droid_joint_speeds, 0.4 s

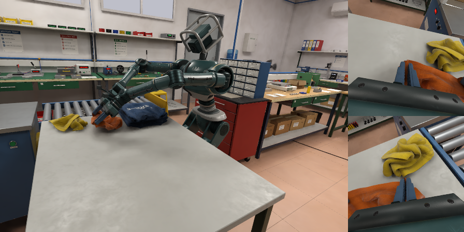R joints 97 16 -124 66 -120 47 83, 708 -151 879, 69 -13 -71, -18 -98 1, 4. L joints 93 1 -123 54 -119 40 78, 722 23 882, 75 -4 -66, -5 -100 0, 8. Torso joints 349. Base. Camera 871 1061 1274, -49 -81 -33, -86 50 6

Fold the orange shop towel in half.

[0.33, 0.15, 0.01, 0.43, -0.08, 0.05, 0.04, 1.00, 0.42, 0.26, -0.04, 0.67, -0.21, 0.22, 0.44, 0.94, -0.005, 0.000, 0.000, 0.000]
